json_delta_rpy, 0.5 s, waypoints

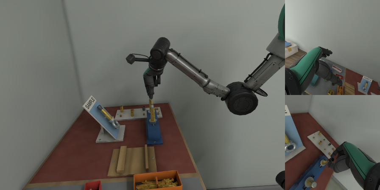R 466 -443 156, 0 -1 -100, 18 -98 1, 8, tips 16 32 124, 15 64 125, 7 45 70, -10 41 62, -21 40 56. L 393 118 569, 49 -63 -60, -82 -56 -8, 96, tips 15 12 123, 21 -106 124, 4 -106 125, -13 -107 122, -28 -104 102. Base. Camera 532 255 398, -4 -94 -33, -100 7 -7

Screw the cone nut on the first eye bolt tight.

{"right": {"position": {"x": 0.0, "y": 0.0, "z": 0.1}, "grip": 0.00, "thumb": {"thumb_x": -14.8, "thumb_y": 5.5, "thumb_z": 0.3}, "index": {"index_x": 13.4, "index_y": -5.4, "index_z": 0.1}, "middle": {"middle_x": 0.0, "middle_y": -0.1, "middle_z": 0.0}, "ring": {"ring_x": -0.1, "ring_y": -0.1, "ring_z": -0.8}, "little": {"little_x": 0.4, "little_y": 0.1, "little_z": 0.1}}, "left": {"position": {"x": -0.2, "y": -0.1, "z": 0.0}}, "base": {"forward": 0.1, "left": -0.1, "turn_left": 0.0}}
